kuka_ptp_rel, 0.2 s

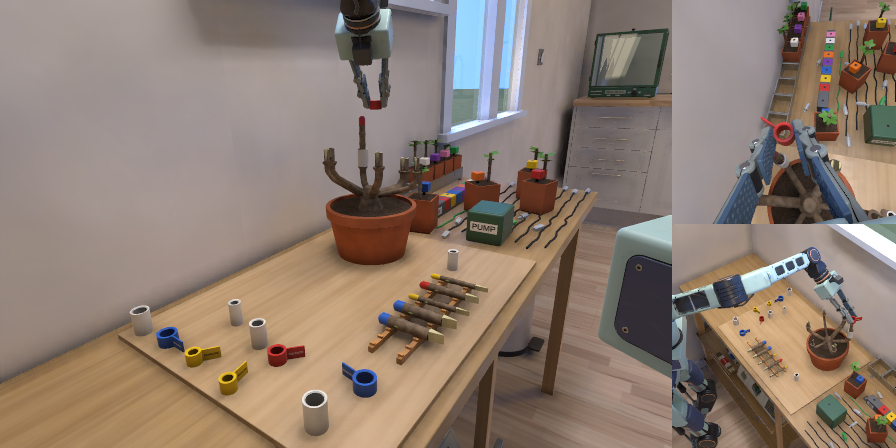R joints 28 61 67 76 81 -73 89, 764 -49 329, 53 -43 -73, -63 -78 0, 25. Torso joints 423. Camera -50 416 376, 86 -38 -33, -42 -91 -4

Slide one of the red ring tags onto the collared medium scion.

PTP_REL {A1 -6.50, A2 2.70, A3 -1.63, A4 -10.57, A5 0.72, A6 -3.23, A7 -1.60}
GRIP(22.3)
